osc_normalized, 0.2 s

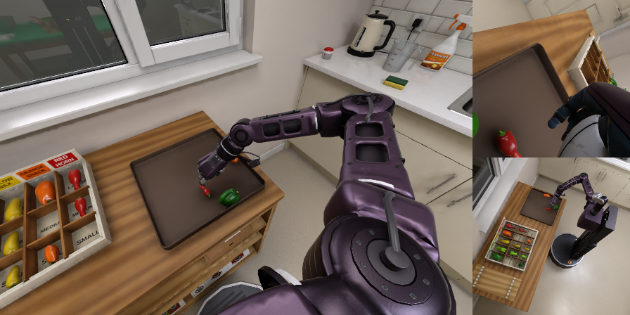R 436 -165 100, 32 3 -95, -10 99 0, 29, tips 12 11 104, 13 68 106, 6 37 62, -9 34 55, -18 33 50. Base. Head -34 49. Camera 115 -47 583, 54 -37 -75, -56 -83 0

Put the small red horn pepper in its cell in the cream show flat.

[0.014, 0.032, -0.090, 0.000, 0.000, 0.000, 0.42, 0.001, 0.037, 0.000, 0.000, -0.033, 0.000, 0.000, 0.000, 0.000, 0.000, 0.000, 0.000, 0.000, 0.000, 0.000, 0.000, 0.000, 0.000, 0.000, 0.000]
